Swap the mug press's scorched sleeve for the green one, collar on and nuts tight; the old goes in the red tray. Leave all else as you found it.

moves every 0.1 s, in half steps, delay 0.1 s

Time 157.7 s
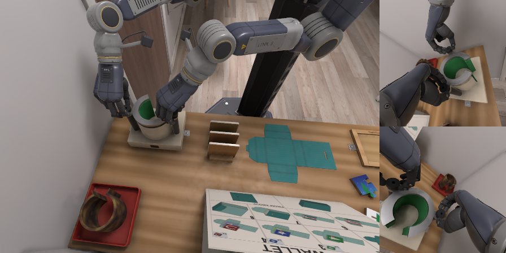C560 R447618333501600500483500401021t514529624i524566625m506565624r490540565l479539558e496573418 L483618330501600500594499534021t516470624i521435625m504434625r488437622l472436609e580582363

R503498497501602501500i498489497r500500497l501500498e585516468 L504498499501600501500r500501500
R501498499501602501500t503519494i499491498m499491497r500500497l501501498e575502452 L503498497501602501500t500486496i500509498
R501500499501600501500t503516495i499493498m499493497l501501498e559488443 L503498497501600501500t500487497m501504499
R501500499501598501500t503510497i499495499m500495498r500500497l500500498 L501498499501598501500t499490497i500507498m501503499
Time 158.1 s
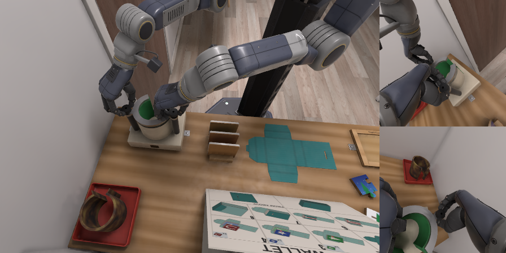C560 R447618333501600500414500449020t514530624i524565625m506564625r490540561l479540555e516577410 L484618330500600499587500451021t516469624i521434625m503434625r488439622l472437609e573577347

R501500499501588501500t502507498i499498499m500498499l500500498 L501498499500586500500t499492498i500506498m501502499
R500500500501572501500t502505499i500499500r500501497l500500498 L501498499501570499500t499495499i500504499m500502500
R500498500501544501500m500499500l500501499 L501498501501544499500t499496499i500503499
Rt503510498i500497500m500497500l500501499 L501498501
